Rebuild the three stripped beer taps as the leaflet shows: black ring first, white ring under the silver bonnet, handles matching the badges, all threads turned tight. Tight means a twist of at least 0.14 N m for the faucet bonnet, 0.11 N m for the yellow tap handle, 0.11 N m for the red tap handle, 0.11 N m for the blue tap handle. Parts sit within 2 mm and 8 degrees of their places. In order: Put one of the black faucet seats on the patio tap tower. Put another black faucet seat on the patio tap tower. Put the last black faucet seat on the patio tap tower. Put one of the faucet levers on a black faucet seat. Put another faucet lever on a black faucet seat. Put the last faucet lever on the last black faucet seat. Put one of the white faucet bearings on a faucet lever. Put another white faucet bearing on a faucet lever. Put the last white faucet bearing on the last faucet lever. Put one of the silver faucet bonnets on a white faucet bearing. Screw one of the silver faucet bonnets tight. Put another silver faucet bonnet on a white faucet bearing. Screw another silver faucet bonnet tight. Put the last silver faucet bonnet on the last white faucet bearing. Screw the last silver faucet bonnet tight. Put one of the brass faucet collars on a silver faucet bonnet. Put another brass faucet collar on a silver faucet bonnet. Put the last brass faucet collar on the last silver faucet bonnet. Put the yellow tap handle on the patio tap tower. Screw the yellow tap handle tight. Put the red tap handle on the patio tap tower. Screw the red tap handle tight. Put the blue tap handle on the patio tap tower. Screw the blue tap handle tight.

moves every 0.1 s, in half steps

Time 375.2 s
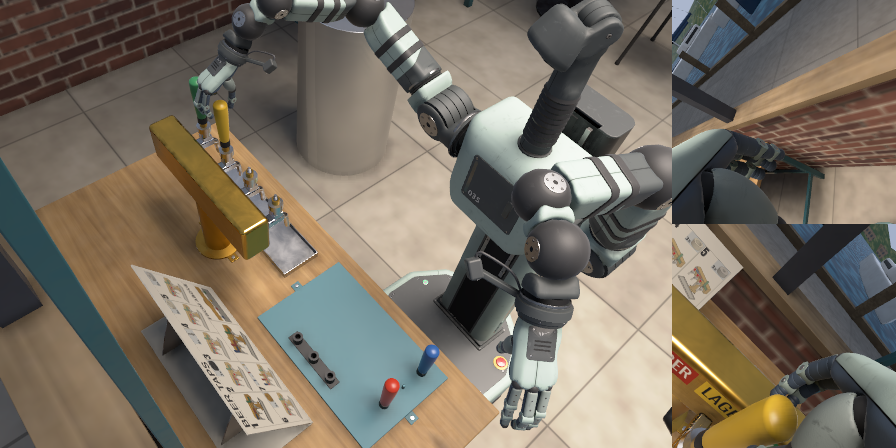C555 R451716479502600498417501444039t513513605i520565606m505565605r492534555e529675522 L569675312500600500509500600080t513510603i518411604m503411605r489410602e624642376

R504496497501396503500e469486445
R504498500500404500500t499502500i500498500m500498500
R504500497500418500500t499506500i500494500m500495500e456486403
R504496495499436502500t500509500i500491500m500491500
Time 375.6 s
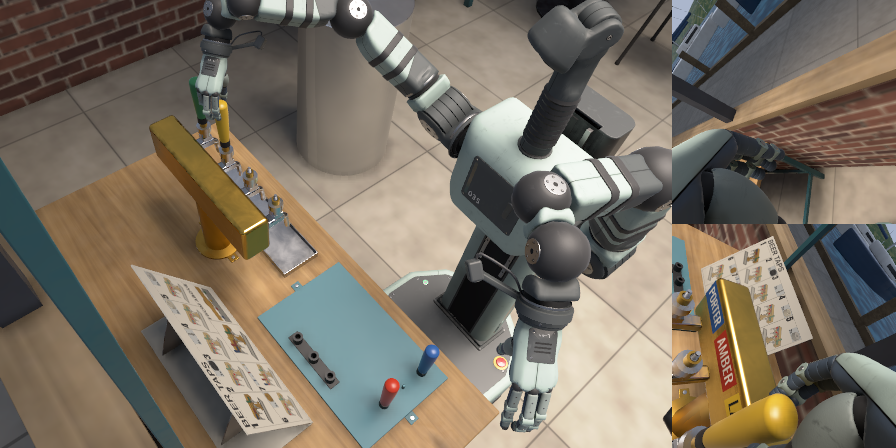C555 R451716479501600499480500402032t512517605i520561606m505562605r492534555e522672506 L569676312500600500509500600080t513510603i518411604m503411605r489410602e623642376

R505496498497464501500t500511500i500492500m500490500
Rt500500499i500499500m500495500
R508496502500498500500t500502499i500497499m500499499
Rt501507499i499495499m500498499
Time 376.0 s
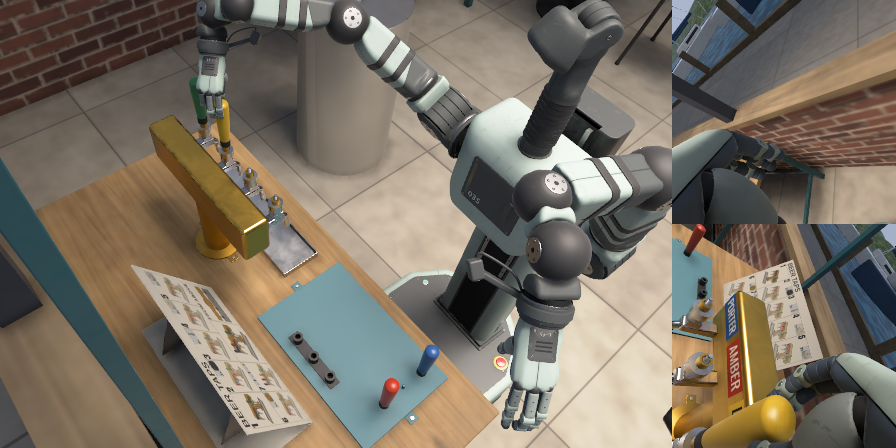C555 R451716479501600499491499400026t512518605i520558606m506556605r492534555e519672501 L569675312500600500509500600080t513510603i518411604m503411605r489410602e624642376

R504498497t501513498i499493499m500496499r500500498
R504498497500506500500t502515497i499492498m500495498
R503498499500532500500r500500497
R504500502500562500500t502513497i499491498
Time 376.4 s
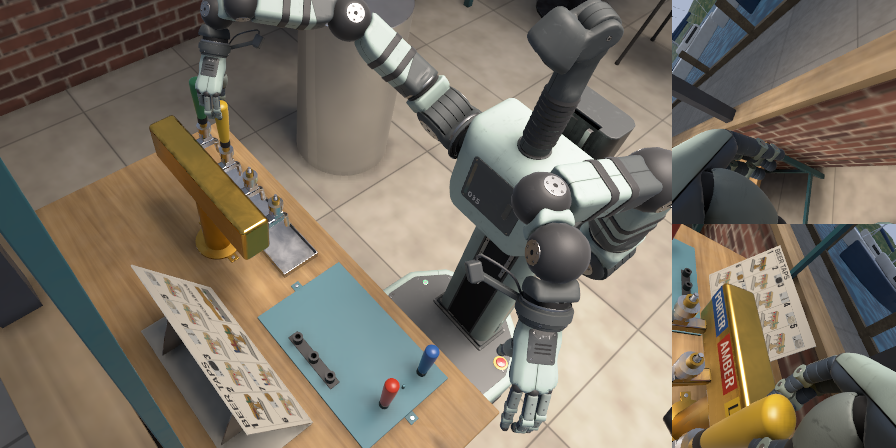C555 R451716479501600499474499403024t512520605i521558606m506556605r492534553e521672504 L569676311500600500509500600080t513510603i518411604m503411605r489410602e623642376

R507500503500582500500r500500498
R505498503500592500500r500500498
R501498503502600501500
R500498500502610501500r500500498
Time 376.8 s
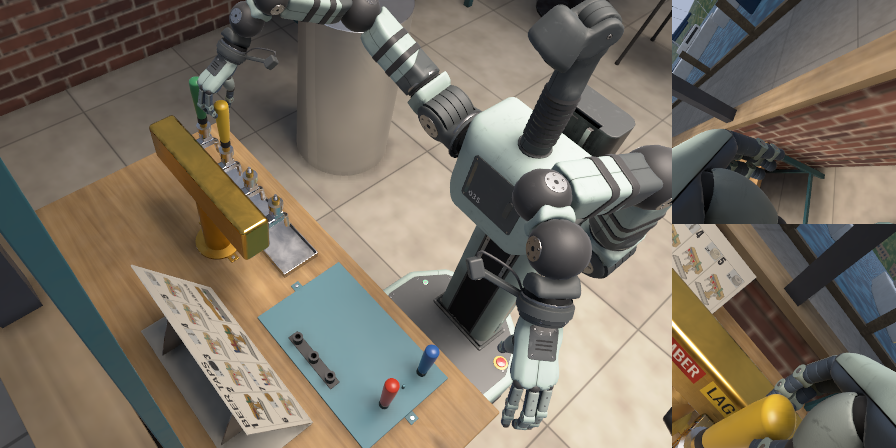C555 R451716479502600498417501444024t512520605i521558606m506556605r492534551e527678521 L569675312500600500509500600080t513510603i518411604m503411605r489410602e623642376

R501498498502614501500
R503498499499612502500r500500498
R503498499499612502500e502424419
R502500501500614500500e507402372
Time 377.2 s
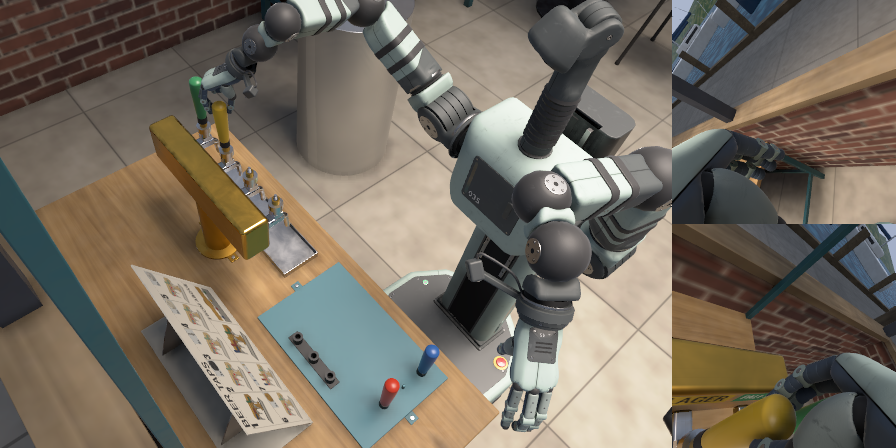C555 R451716479502600498403502525024t511520605i521558606m506556605r492534549e528669513 L569675312500600500509500600080t513510603i518411604m503411605r489410602e623642376

R504500502500616500500t504513497r500501499e502416336
R504500502500618500500e491456313
R502500501502608501500t502506499i499496499m500498499e481500315
R501500498501590503500t499500500i500499500m500500501r500499501e475538337
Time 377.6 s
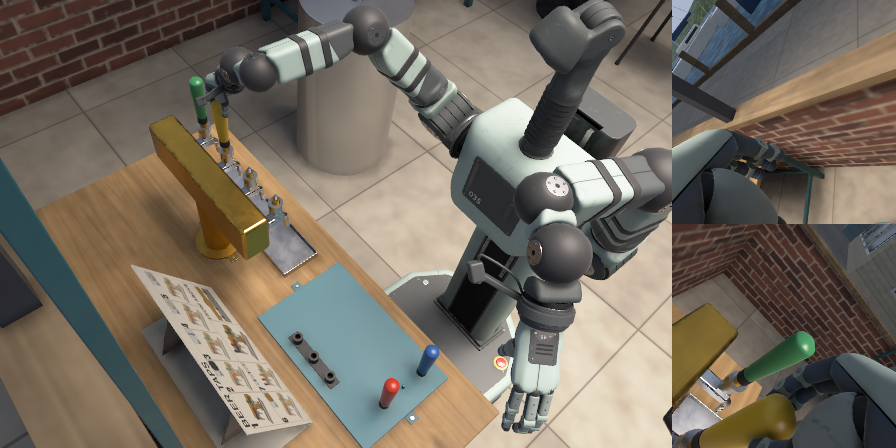C555 R451716479502600498454502589025t512520605i521558606m506556605r492535548e526658476 L569676311500600500509500600080t513510603i518411604m503411605r489410602e623642376

R503498499501562503500t499500500i500501500m500501500e478548385
R503498499499530502500t500499500m500501500
R504498502500502500500i500501500e504502487
R505498504500478500500t501499500i500501500m500501500e520472519
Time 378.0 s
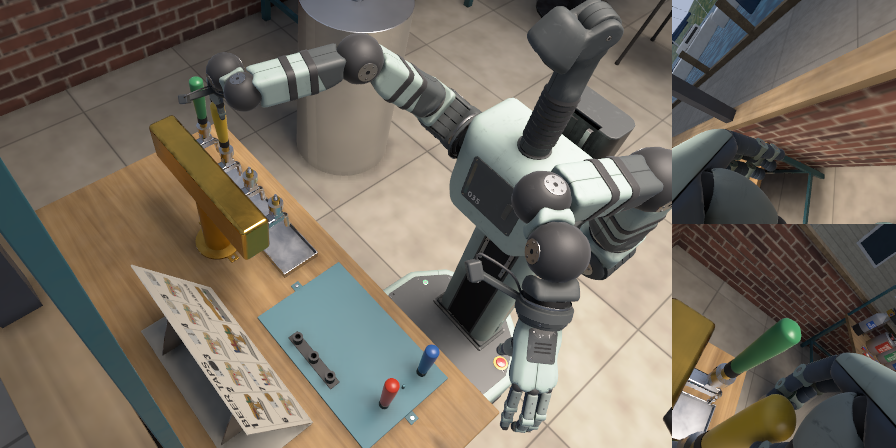C555 R451716479501600499469501595028t511518605i521560606m506557605r492534549e524663462 L569675312500600500509500600080t513510603i518411604m503411605r489410602e624642376

R505498504500462500500t501495500i500505500m500505500
R504498502500450500500t501494500i499506500m500507500r500500503
R503498499500430500500t501496500i499504499r500500504
R501498498498404499500t501499500r500500505
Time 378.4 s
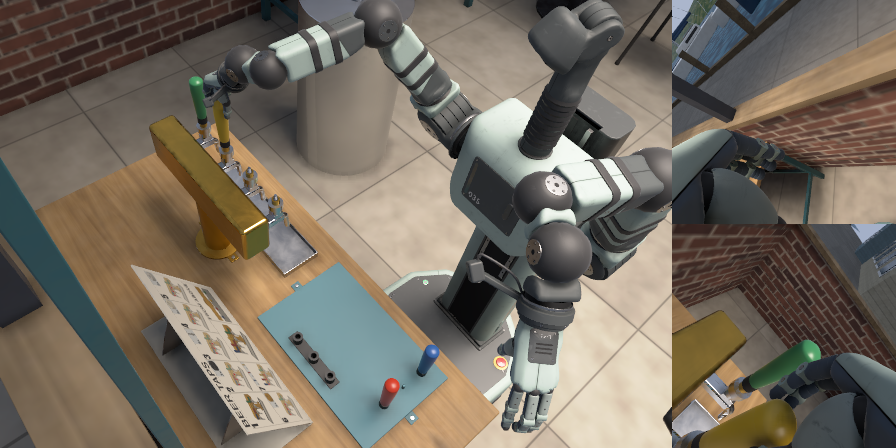C555 R451716479502600499430502571038t512513605i520565606m506564605r492534552e532653476 L569676311500600500509500600080t513510603i518411604m503411605r489410602e624642376

R503498499497404501500
R504498500499426502500r500500502
R503500499499442502500r500500501
R499500497500448500500r500500501e516498535
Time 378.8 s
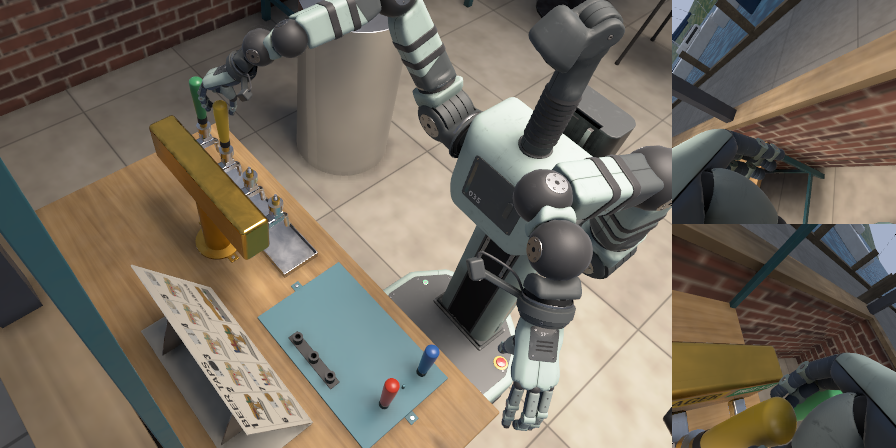C555 R451716479501600498403501523038t512514605i520565605m506564605r492534555e539650496 L569675312500600500509500600080t513510603i518411604m503411605r489410602e623642376

R499500497500448500500e525482494
R501498498498440499500e527478477
R505496498497428501500e510494494
R504496500497418501500e489512519
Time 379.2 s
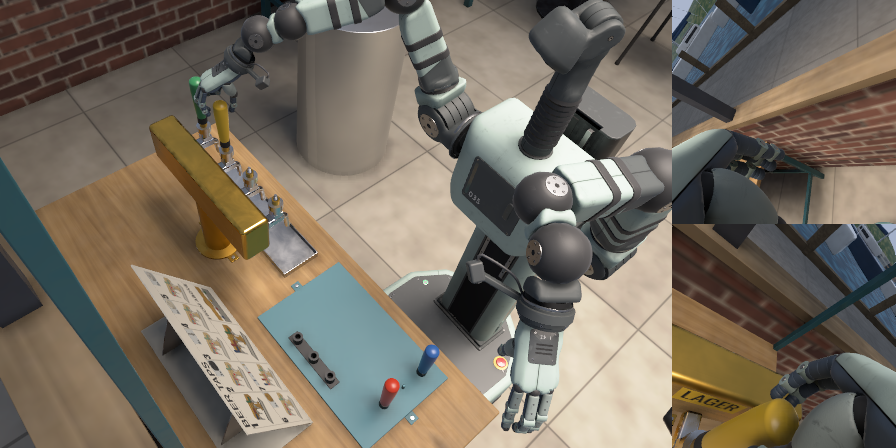C555 R451716478501600499403501474038t512514605i520565605m506564605r492534555e544647495 L569676311500600500509500600080t513510603i518411604m503411605r489410602e623642376

R502498501497404501500
R499498497497392501500
R500498496499386502500
R502498496499388502500t500503500i500498500m500498500
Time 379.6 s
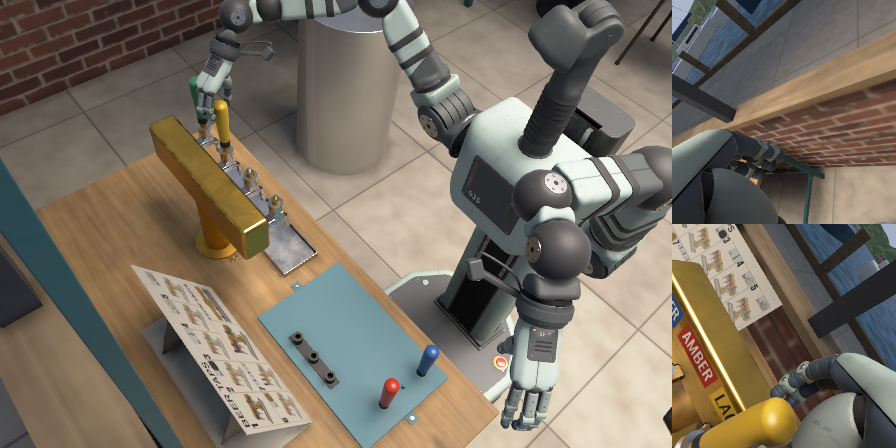C555 R451716479501600499453500412038t512514605i520565605m506564605r492534555e534657505 L569675312500600500509500600080t513510603i518411604m503411605r489410602e623642376

R505496498499410502500t500506500i500495500m500494500
R506496501499436502500t500509500i500491500m500491500
R507496499500468500500t500511500i500490500m500489500
Rt500502500i500498500m500495500
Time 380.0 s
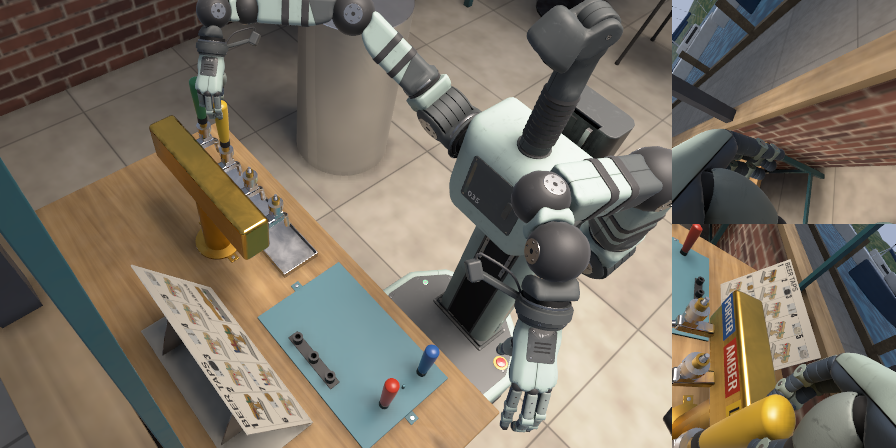C555 R451716479501600499491499400025t512519606i521558606m506556606r492534555e523671508 L569675312500600500509500600080t513510603i518411604m503411605r489410602e624642376

R507498499500500500500t501504499i499499500m499500500
R504498500500500500500t501509497i499498499m499499498r500500499
Rt502514497i499495499m499496498r500500497
Rt501513497i499493499m500494498
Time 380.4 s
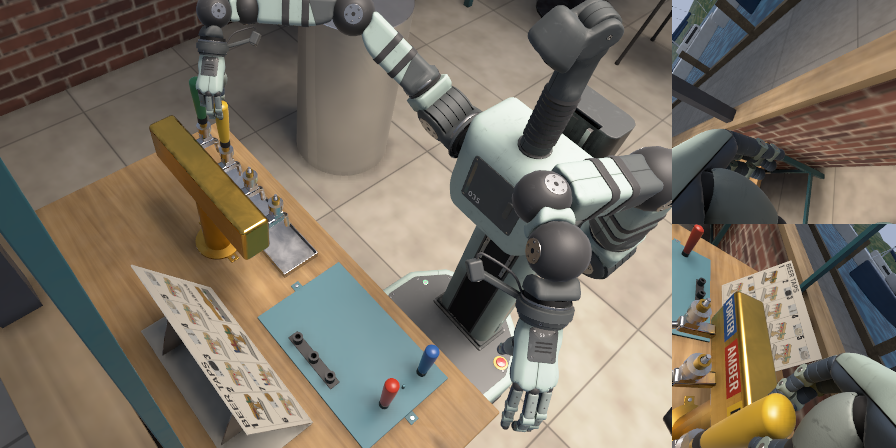C555 R451716479501600499491499400024t513521605i520560606m505557605r492534553e523671508 L569675312500600500509500600080t513510603i518411604m503411605r489410602e623642376

Ri499492498
Rr500500498
R505496498r500500498
R509496495r500500498
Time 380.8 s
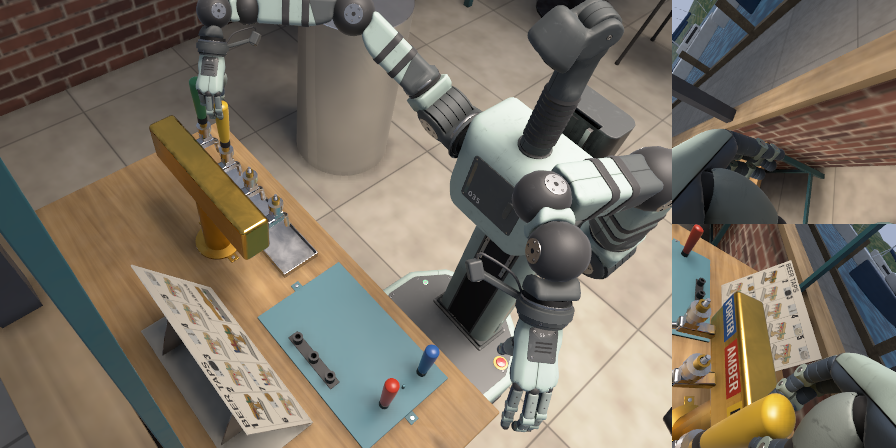C555 R451716479501600499491499400024t512521605i520559605m505556605r492534551e523671508 L569675312500600500509500600080t513510603i518411604m503411605r489410602e624642376

hold
Rr500500498
hold
hold
R505496498502530501500r500501498
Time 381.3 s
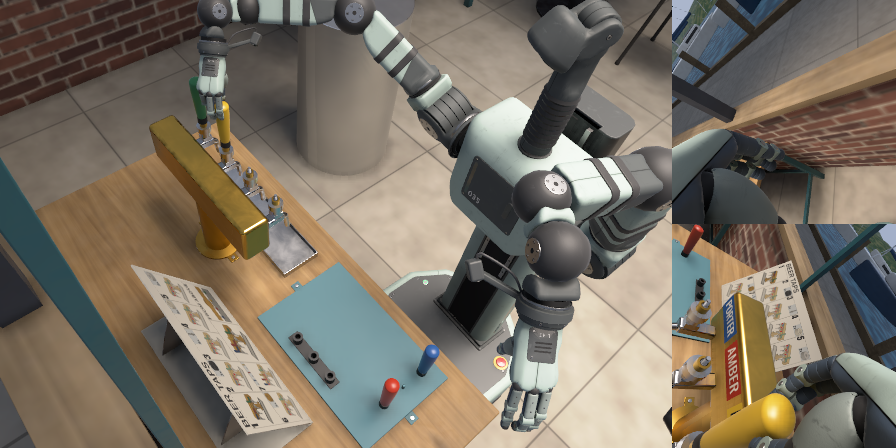C555 R452716479501600499491499400024t512521605i520559605m505556605r492534549e523670508 L569675312500600500509500600080t513510603i518411604m503411605r489410602e624642376

R505498498503566499500
R507498499500592500500
R505498503500608500500
R505498504502614501500r500501499e564430424
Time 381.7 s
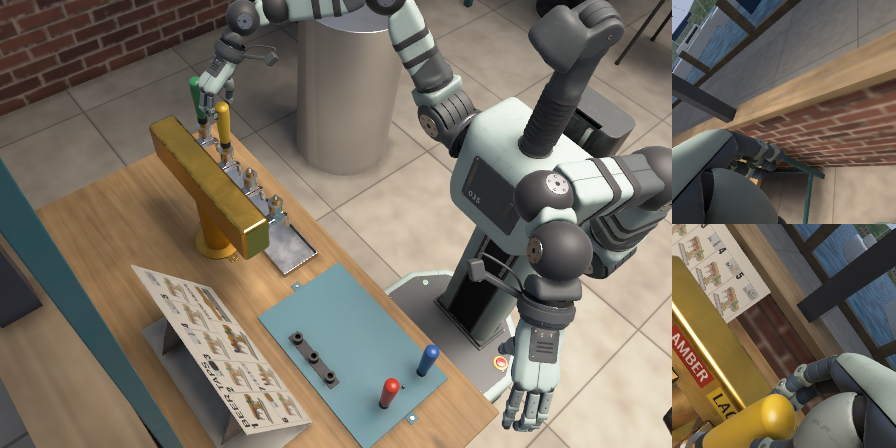C555 R452716478502600499433500426024t511521605i520559605m505556605r492535547e537654502 L569675312500600500509500600080t513510603i518411604m503411605r489410602e624642376

R501498503502616501500e548442383
R501498498500616500500
R501498498500614500500
R504498500500616500500e504502386
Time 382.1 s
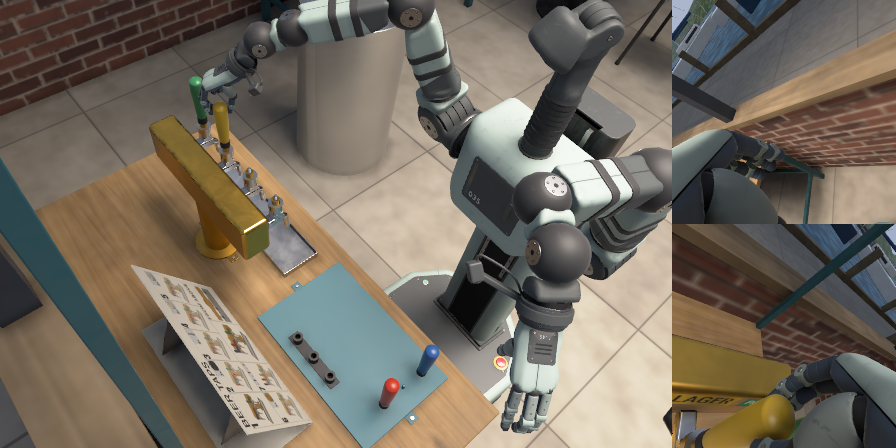C555 R452716478502600499401502515024t511521605i520559605m505556605r492536546e546645479 L569676311500600500509500600080t513510603i518411604m503411605r489410602e623642376

R504498502500616500500
R503498499500616500500
R503498499500612500500t503509498i499495499m500496499
R504500497500598500500t501503500i500498500m500499500
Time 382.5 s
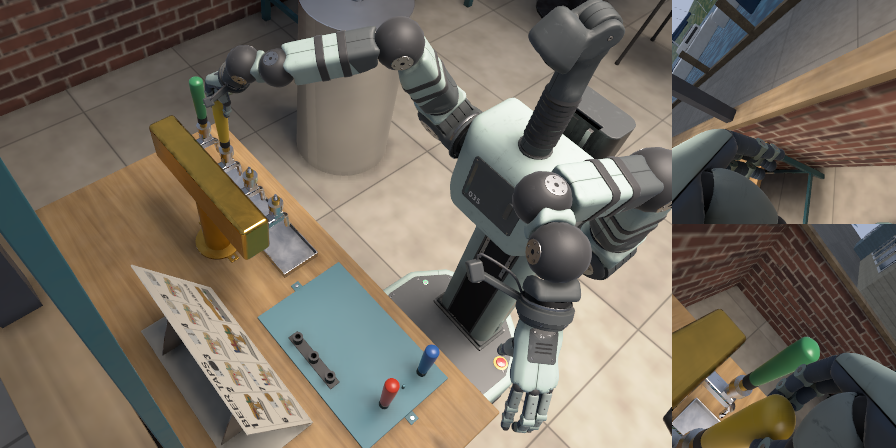C555 R452716479501600499446502584024t511520605i520559605m505556605r492536546e540651458 L569676311500600500509500600080t513510603i518411604m503411605r489410602e623642376

R504500497500580500500t500499500i500501500m500501500
R504498500500548500500
Ri500501500m500501500
R504498502500488500500t500499500i500501500m500501500
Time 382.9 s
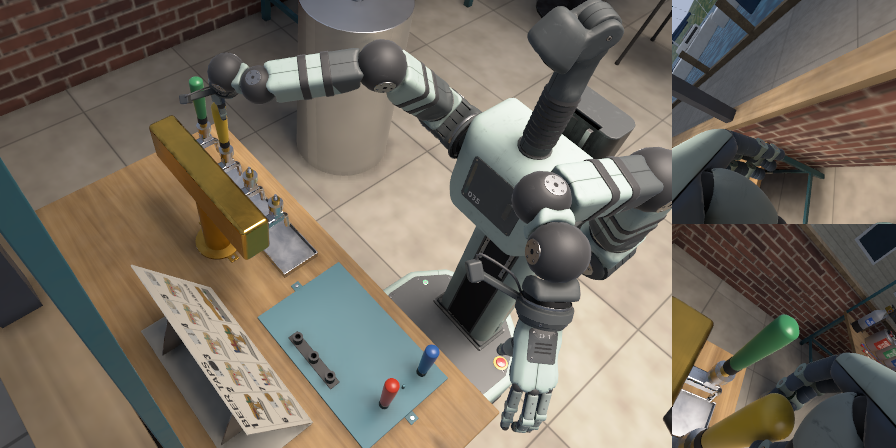C555 R452716478501600499472501596027t511519605i521560606m505557606r492536546e534659452 L569675312500600500509500600080t513510603i518411604m503411605r489410602e624642376

R504498502500468500500t500497500i500503500m500503500
R504498502500454500500t501493500i500507500m500507500r500499503
R502500501500442500500t501495500i499505500r500498505
R500500500500418500500t501497500i499502500r500498506
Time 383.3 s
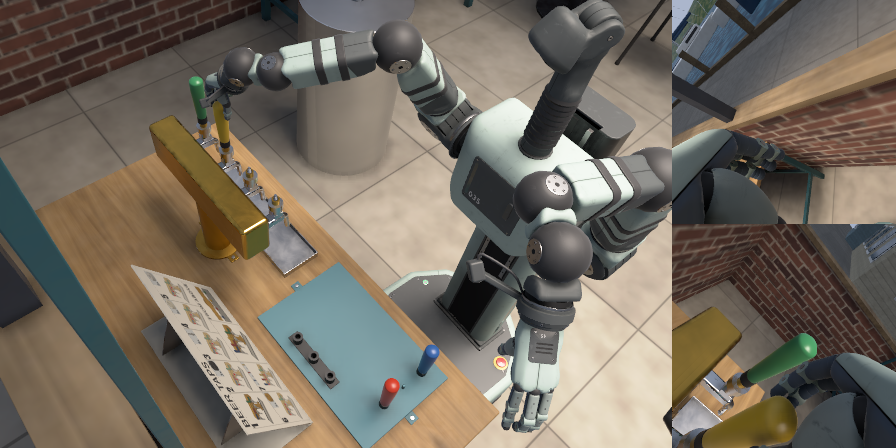C555 R452716478501600499437501578039t511514605i520566606m505564606r492534550e539652457 L569675311500600500509500600080t513510603i518411604m503411605r489410602e624642376

R500498500498396499500t501500500i500499500r500499505
R502498501498386499500i500499500r500500504
R502498501500384500500
R502498501499384502500
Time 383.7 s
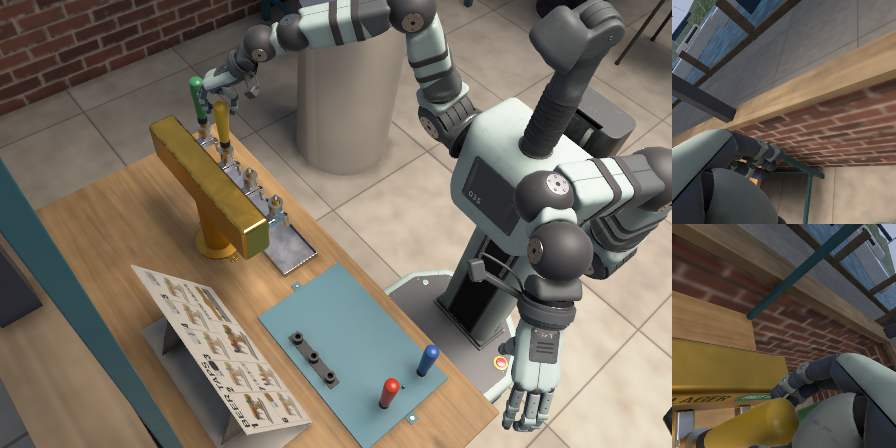C555 R452716478502600499400502503038t512514605i520565606m505565606r492534555e546645475 L569675312500600500509500600080t513510603i518411604m503411605r489410602e624642376

R501498498499384502500
R501498498500384500500
R501500498500384500500
R503500499500384500500
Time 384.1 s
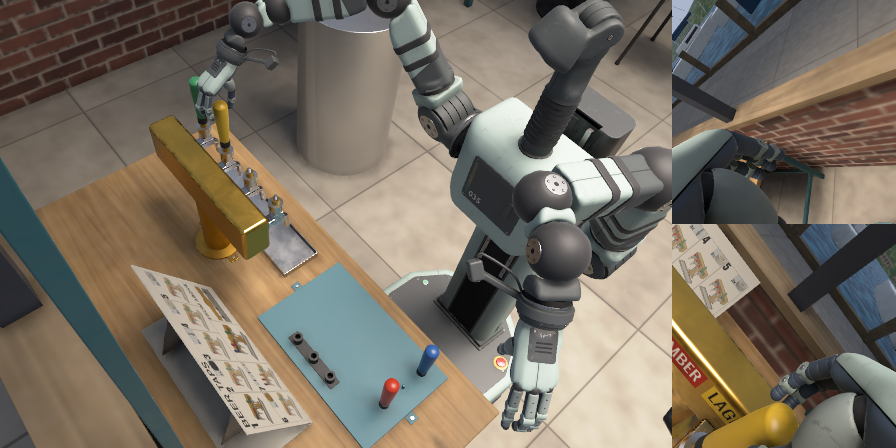C555 R452716478501600499434501425038t512514605i520565606m505565606r492534555e538652496 L569675312500600500509500600080t513510603i518411604m503411605r489410602e623642376

R505500498500388500500t500502500i500498500m500498500
R504498500500408500500t500506500i500494500m500494500
R505498503500434500500t500509500i500491500m500491500
R506496501500466500500t500511500i500489500m500489500
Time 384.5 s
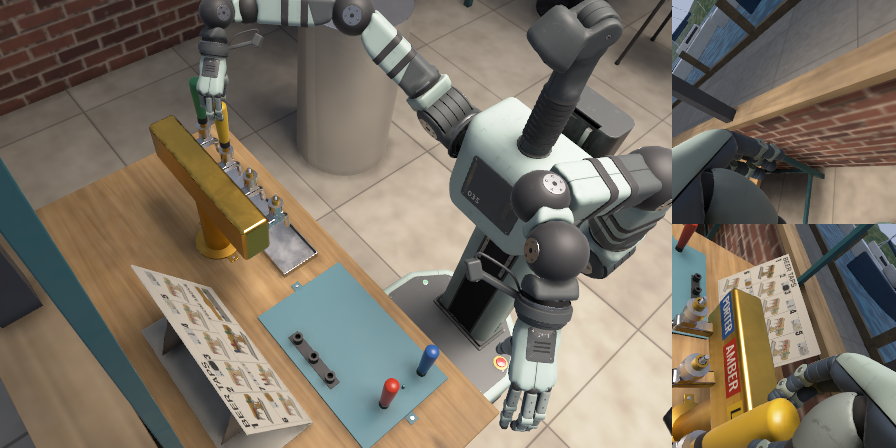C555 R452716479501600500490500401027t512519605i520559606m505559606r492534555e523670507 L569675312500600500509500600080t513510603i518411604m503411605r489410602e623642376

R507496499t500500499i500494500m500499500
Rt501505498i500499499m500498498
R504498500t501511497i499498498m500497497r500500499
Rt501514497i499497498m500495498r500500497
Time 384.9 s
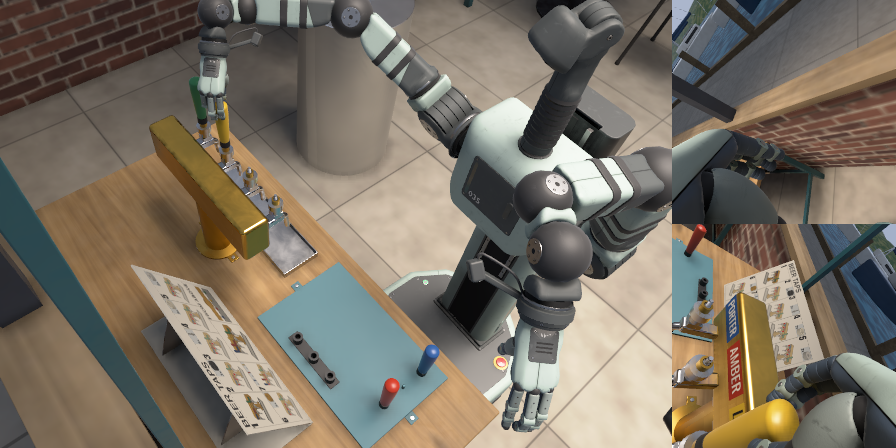C555 R452716479501600500491500400026t512519604i520558605m505558605r492534554e522672507 L569675312500600500509500600080t513510603i518411604m503411605r489410602e624642376

R503498499500504500500t501510498i499496499m500496499
R504498497500530500500m500495499
R506498496500562500500i499495499r500500498
R507496499500592500500r500500498
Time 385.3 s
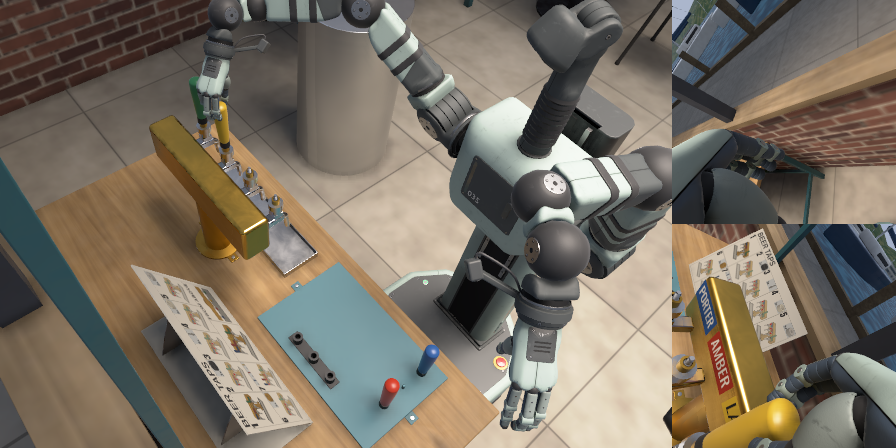C555 R452716478502600500460500408025t512520604i520558605m506558605r492534551e527664505 L569675312500600500509500600080t513510603i518411604m503411605r489410602e624642376

R505496503500610500500r500500498
R503498504502614501500t501510498m500494498r500500498
R501498503502614501500t501512498i499494499r500500498
R501498503502616501500m499493498r500501498
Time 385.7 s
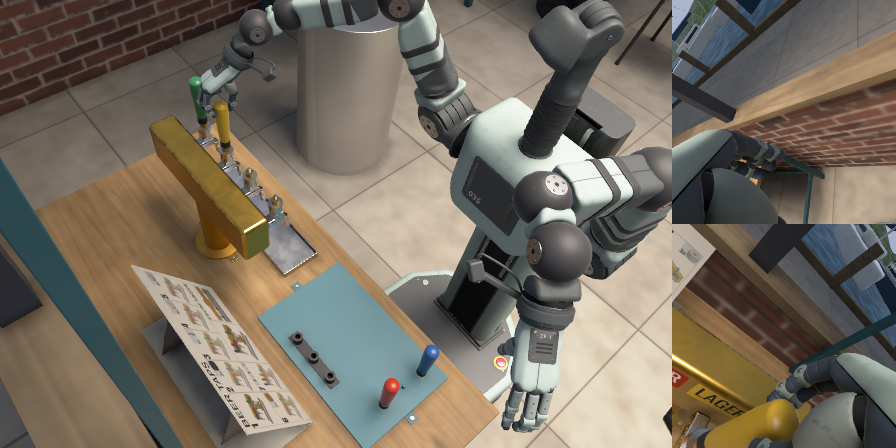C555 R452716478502600499404502471025t512520605i520557605m506558605r492534549e542647487 L569675312500600500509500600080t513510603i518411604m503411605r489410602e623642376

R502498501502616501500t502512497
R503498499502614501500
R503498499500614500500r500501499
R503498499500616500500
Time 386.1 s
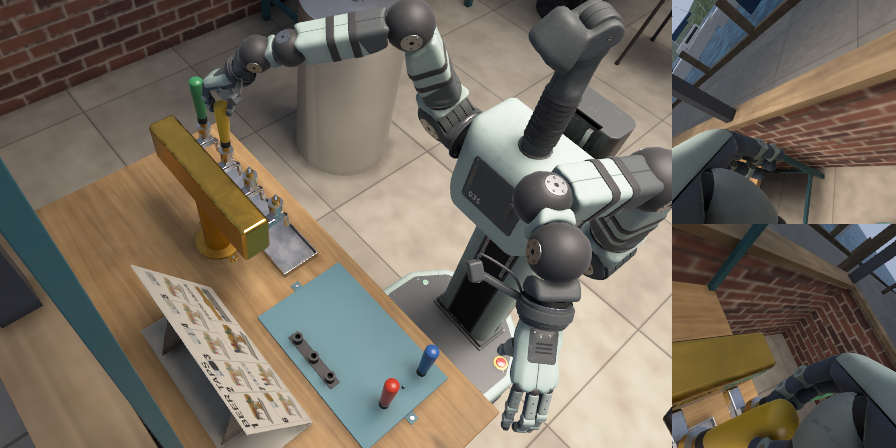C555 R452716478502600499411502545025t512520604i520557605m505558605r492535548e545647465 L569675311500600500509500600080t513510603i518411604m503411605r489410602e623642376

R504498502502614501500t501509498i499495499m500495498
R504498500501600503500t500503500i500498500m500498500
R504498500499580502500t500499500i500501500m500501500r500499501
R504498502500546500500
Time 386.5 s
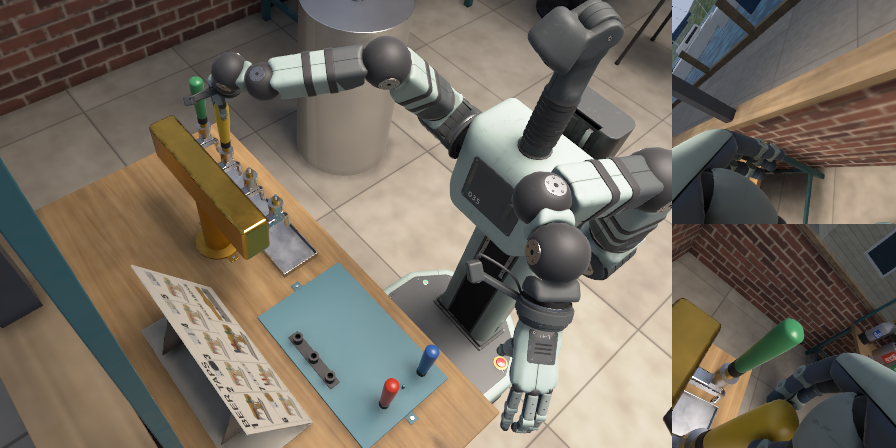C555 R452716478501600499470501595028t512518605i520558606m505559606r492535548e535657452 L569676311500600500509500600080t513510603i518411604m503411605r489410602e624642376

Ri500501500m500501500
R505498503500488500500t501500500i500501500m500501500
R504498502500470500500t500497500i500503500m500503500
R504498502500454500500t500494500i500507500m500505500r500500502
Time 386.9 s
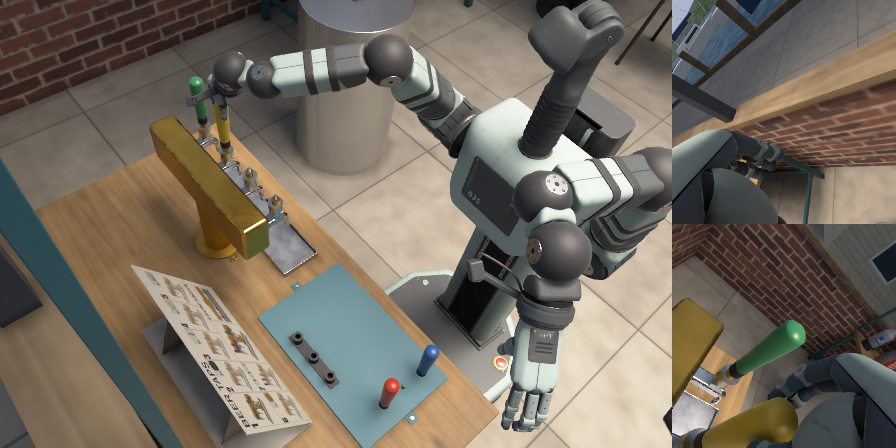C555 R452716479501600499458501591031t512517605i520561606m505561606r492535548e536657452 L569675312500600500509500600080t513510603i518411604m503411605r489410602e624642376

R502498501500440500500t500496500i500505500r500499504
R502498501500418500500r500499505
R502500501498396499500r500500505
R502498501498388499500
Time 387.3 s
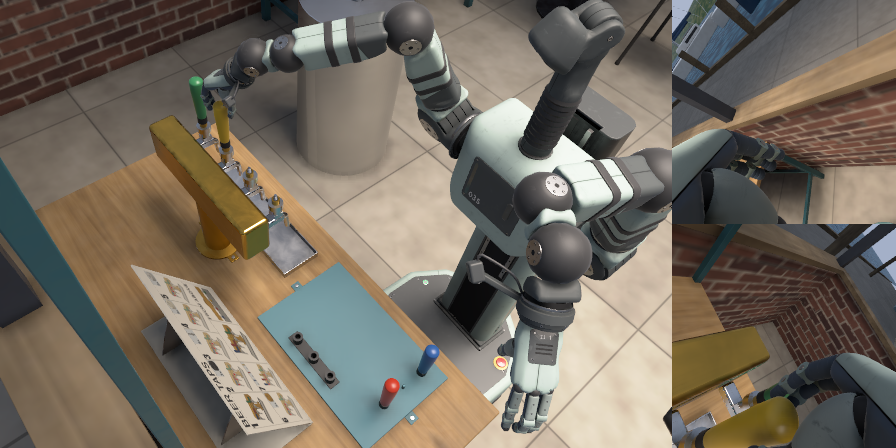C555 R452716478502600499411502545038t512514605i520565606m505564606r492534554e544647464 L569676311500600500509500600080t513510603i518411604m503411605r489410602e624642376

R502498501500386500500r500500502
R500500500499384502500
R501500498498384499500
R501498498498384499500
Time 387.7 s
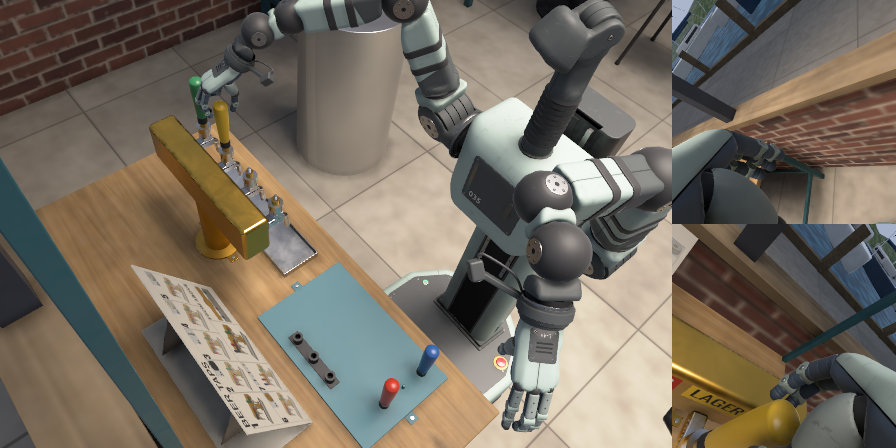C555 R452716478502600499408502460039t512514605i520565606m505565606r492534555e544646485 L569675312500600500509500600080t513510603i518411604m503411605r489410602e623642376

R503498499500384500500
R503498499500384500500
R504500497500388500500t500502500i500497500m501498500
R504500502500408500500t500506500i500494500m501494500
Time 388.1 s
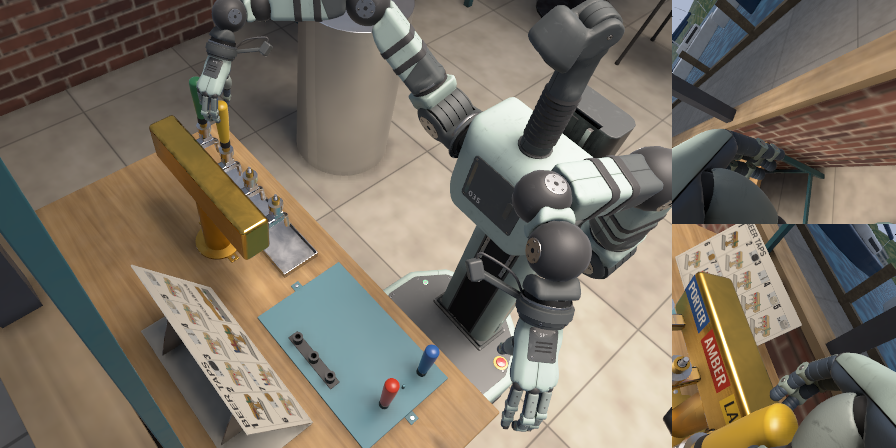C555 R452716478501600500469501405036t512514605i520563606m505564606r492534555e529661503 L569675312500600500509500600080t513510603i518411604m503411605r489410602e623642376

R505498504500434500500t500509500i500491500m500491500
R505496503500466500500t500511500m500494500
Rt500500499i500493500
Rt500503499i499497499m500497499
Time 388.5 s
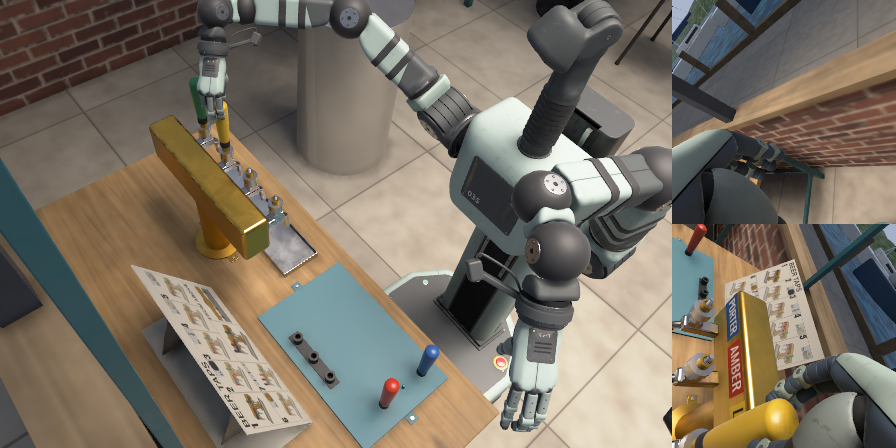C555 R452716479501600501491501400027t512518605i521557606m506558606r492534555e522672507 L569675312500600500509500600080t513510603i518411604m503411605r489410602e624642376

Rt501508498i499495498m500495498r500500499
Rt501511498i499497498r500500497
R504498497500514500500
R504498495500542500500i499496499
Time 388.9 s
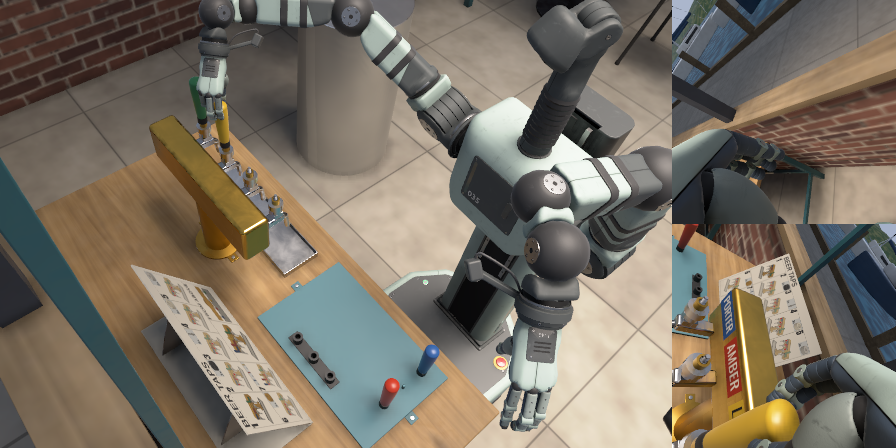C555 R452717479501600501482501402026t512519604i520557605m506558606r492534553e522671507 L569675312500600500509500600080t513510603i518411604m503411605r489410602e623642376

R506496496500574500500m500495498r500500498
R506496501500598500500r500500498
R505498504499612502500
R501498503501616503500t502511498i499495499r500500498
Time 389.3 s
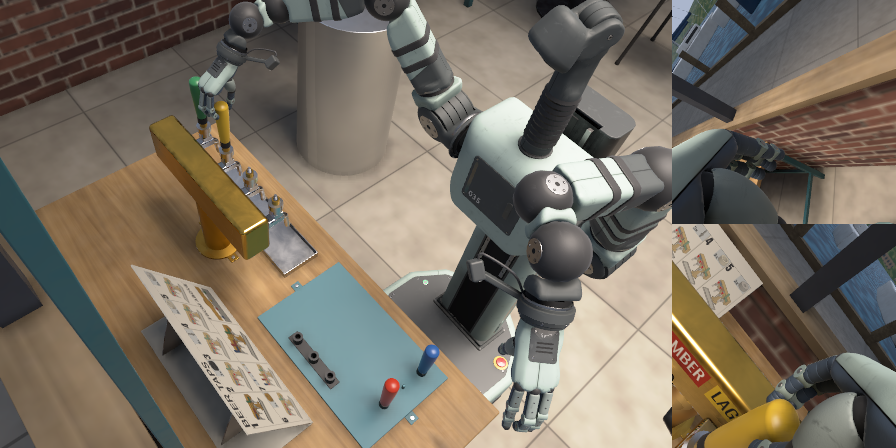C555 R452716478502600499420501440026t512519604i520557605m506558605r492534551e537652494 L569675312500600500509500600080t513510603i518411604m503411605r489410602e624642376

R501498503502616501500t502512497i499494499m499494498r500500498
R502498501502616501500t503513497r500500498
R503498499502614501500r500501498
R503498499500614500500m500493498
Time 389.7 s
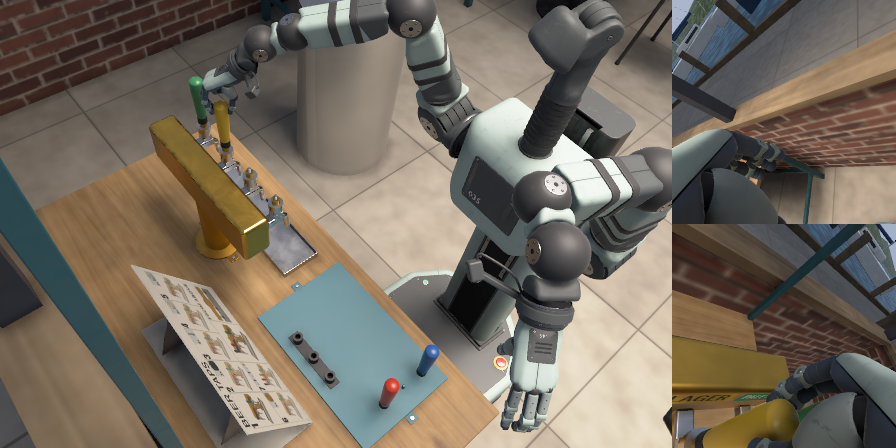C555 R452716479502600499403502523025t513520604i520557606m505558605r492534548e546645472 L569675312500600500509500600080t513510603i518411604m503411605r489410602e623642376

R504498500500616500500t501512497i499493498
R504498502502616501500
R503498499502608501500t500507499i500496499m500496499
R503498499499592502500t500501500i500500501m499500500
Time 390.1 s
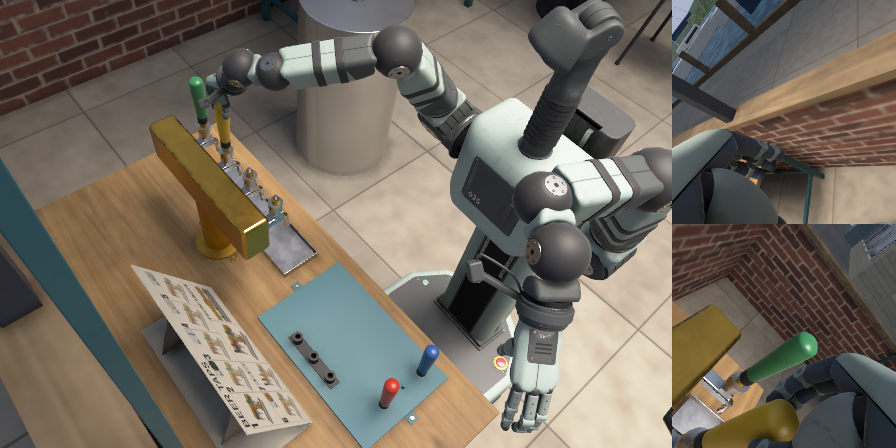C555 R452716478501600499452501588026t512519604i520557605m505558606r492535548e539653455 L569676311500600500509500600080t513510603i518411604m503411605r489410602e623642376

R504498500499566502500t501500500i500501500m500501500
R505498503500534500500t501500500i500501500
R505498504500504500500t501499500i500501500m500501500
R503498504500482500500i500502500m500501500
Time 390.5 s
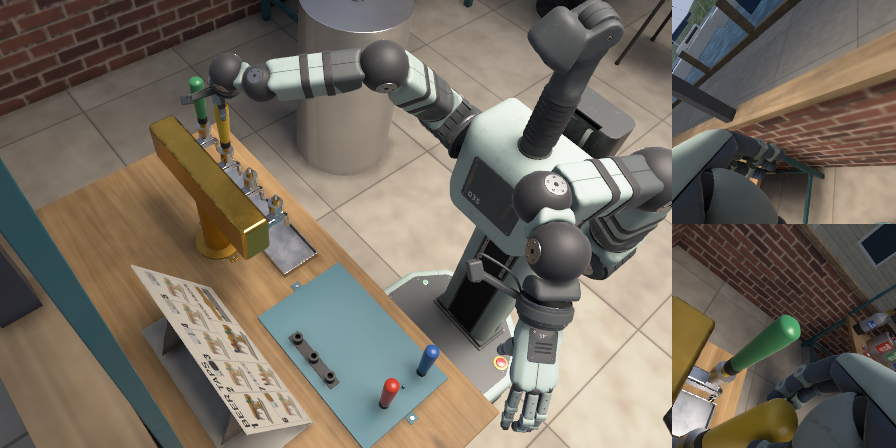C555 R452716479501600499469501595029t513517605i520559606m505559606r492535548e534659451 L569675312500600500509500600080t513510603i518411604m503411605r489410602e624642376

R502498501500464500500t500495500i499505500m500504500
R503498499500450500500i499506500m500506500r500499504
R502498501500430500500t500497500r500499505
R502500501500406500500r500500506
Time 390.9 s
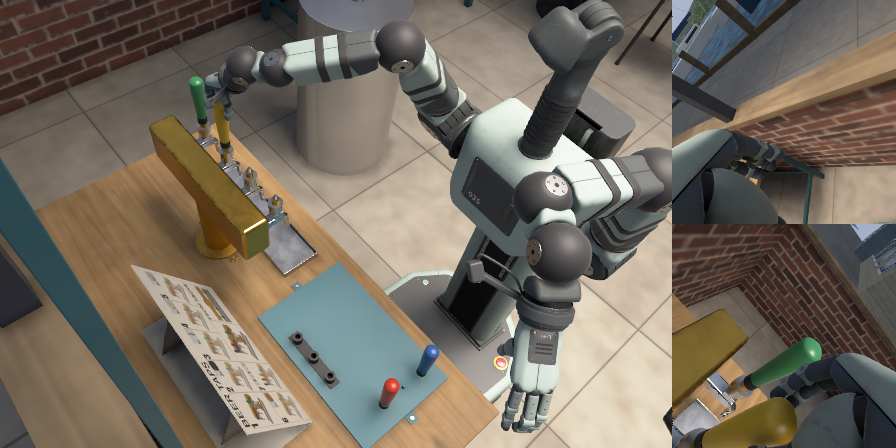C555 R452716478501600499431502572038t513514605i519565606m505565606r492534552e541652456 L569676311500600500509500600080t513510603i518411604m503411605r489410602e624642376

R502498501500392500500r500500504
R502498501498386499500i500500499m500500499
R502498501498384499500r500500502
R500500500500384500500
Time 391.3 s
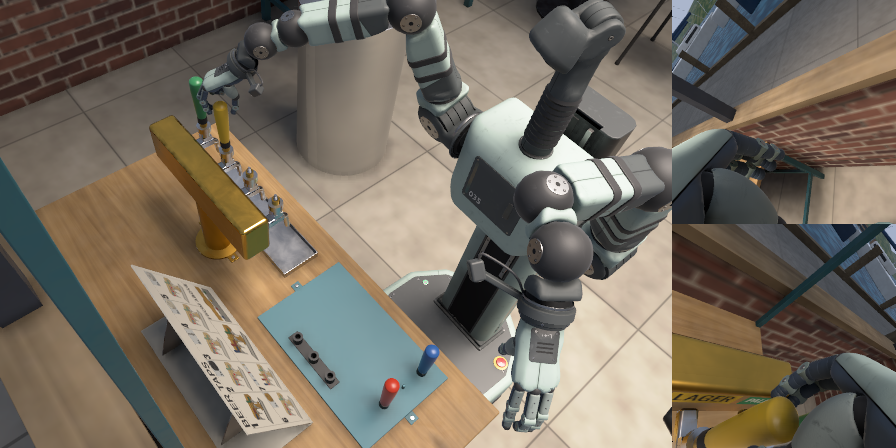C555 R452716478502600499400502494039t513513605i519565605m505565605r492534555e546645475 L569675312500600500509500600080t513510603i518411604m503411605r489410602e623642376

R501500498499386502500
R501500498500386500500
R503498499500384500500
R504498497498382499500
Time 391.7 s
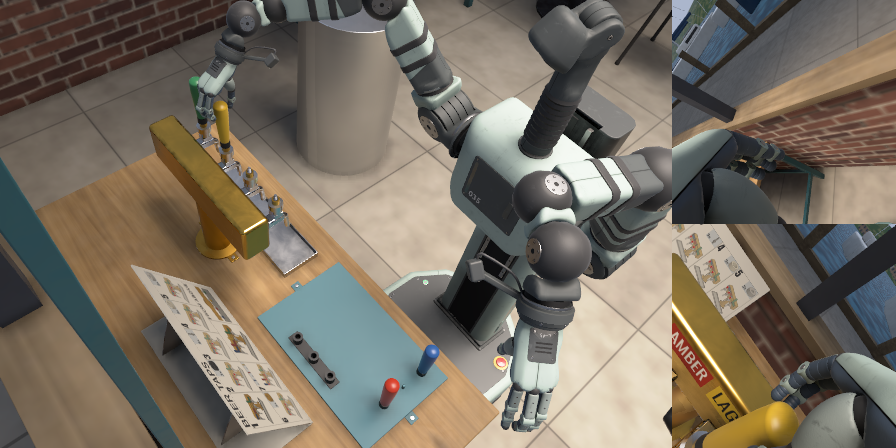C555 R452716478502600500441501419039t513513605i519565605m505565605r492534556e536653496 L569675312500600500509500600080t513510603i518411604m503411605r489410602e623642376

R504500500500394500500t500503500i500498500m500497500
R504500502500418500500t500507500i500494500m500494500
R505498503500448500500t500510500i500491500m500491500
R505496503500478500500t500511500i500489500m500490500
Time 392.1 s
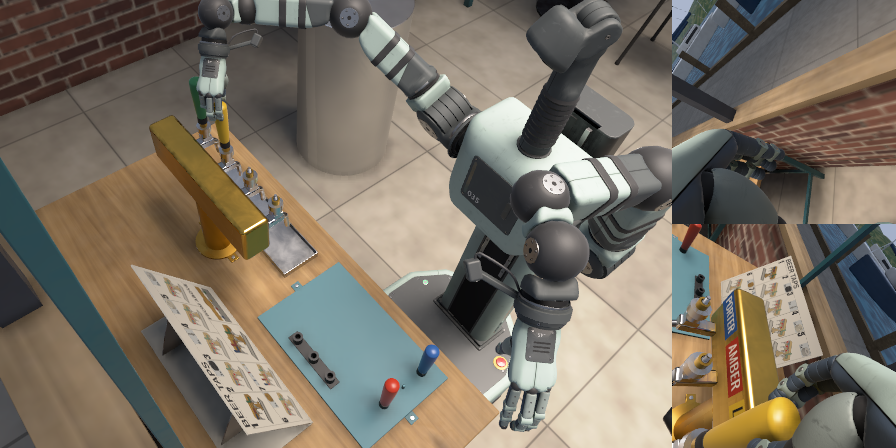C555 R452717479501600500490501400027t513519605i520559605m505559605r492534556e522671507 L568675312500600500509500600080t513510603i518411604m503411605r489410602e623642376

R507496499500494500500t500503499i500501500m500499500
Rt500507498i500500499m500499499r500500498
Rt501512497i499498499m500498498
Rt501509498r500500497
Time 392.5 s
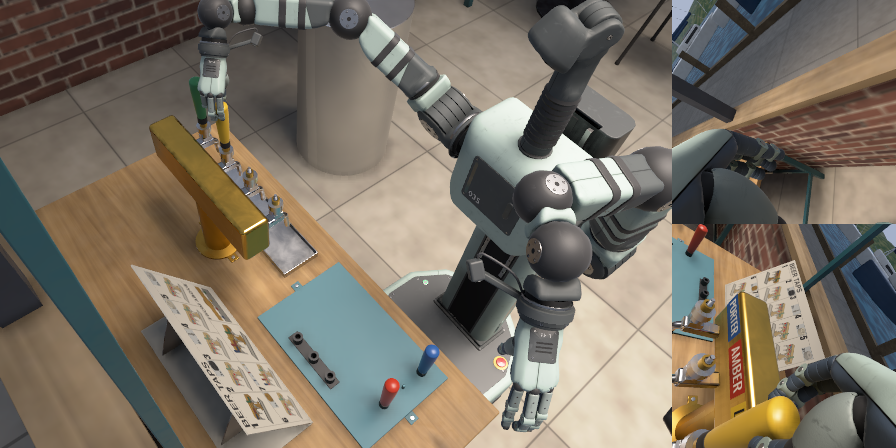C555 R452717479501600500491500400026t513521604i520560605m505560605r492534554e521673507 L569675312500600500509500600080t513510603i518411604m503411605r489410602e624642376

Ri500495499m500495498
R504496497t500507498i500495499r500500498
Rr500500498
Rm500495499r500500498
hold
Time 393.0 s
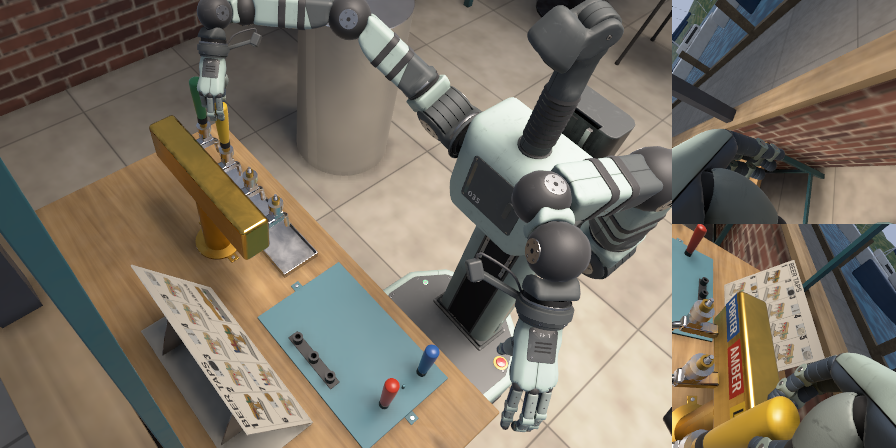C555 R452717479501600500491501400026t513520604i520559605m505559605r492534551e521673507 L569675312500600500509500600080t513510603i518411604m503411605r489410602e623642376

Rr500500498
R504498500500504500500
R504498497500528500500
R504496497500558500500r499501498
